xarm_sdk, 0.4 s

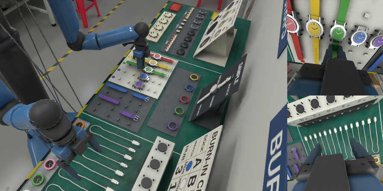R 527 -227 191, 39 0 -92, -2 -100 0, 94. L 372 398 30, 0 0 -100, 8 -100 0, 19. Camera 796 -383 858, -29 56 -78, 88 48 2
right.set_servo_cartesian([526.9, -227.3, 190.9, -179.9, -22.7, -1.0])
right.set_gripper_position(850)
left.set_servo_cartesian([372.1, 397.6, 30.4, 180.0, 0.1, 4.3])
left.set_gripper_position(171)

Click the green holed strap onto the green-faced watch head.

right.set_servo_cartesian([527.0, -227.1, 190.9, -179.9, -22.6, -1.0])
left.set_servo_cartesian([372.5, 398.2, 24.0, 179.9, 0.1, 4.3])
left.set_gripper_position(0)
